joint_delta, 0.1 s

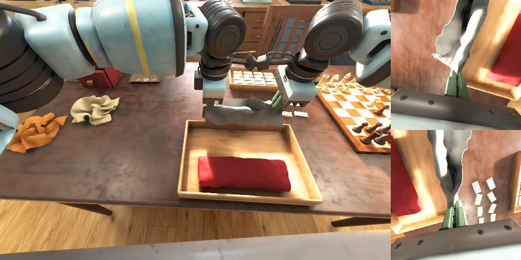R joints 138 51 -96 110 92 -88 -27, 526 -251 128, 15 -1 -99, 98 -9 15, 3. L joints 137 1 -95 77 96 -85 -20, 545 -63 126, 14 -1 -99, -99 9 -14, 2. Torso joints 291. Base. Head -3 52. Camera 224 -4 425, 61 -3 -79, -5 -100 0

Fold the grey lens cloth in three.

R493533495575419539548497 L509521480587429544574499
